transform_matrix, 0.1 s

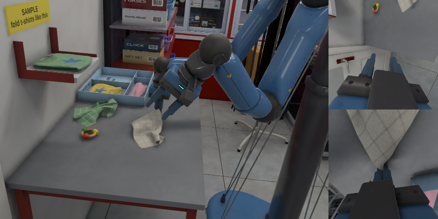R 548 -86 843, 1 0 -100, 100 -9 1, 6. L 510 433 1105, 56 -19 -81, -81 7 -58, 44. Base. Camera 457 1141 1443, 5 -90 -43, -99 -8 7
right matrix: 0.089 0.996 0.006 0.548 0.996 -0.089 -0.002 -0.086 -0.001 0.006 -1.000 0.843; gripper: 0.006
left matrix: -0.169 -0.813 0.557 0.510 -0.980 0.075 -0.187 0.433 0.110 -0.577 -0.809 1.105; gripper: 0.044
base: 0.000 0.000 0.000

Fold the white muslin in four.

right matrix: 0.089 0.996 0.006 0.548 0.996 -0.089 -0.003 -0.089 -0.002 0.006 -1.000 0.841
left matrix: -0.169 -0.813 0.557 0.510 -0.980 0.075 -0.187 0.434 0.110 -0.577 -0.809 1.105
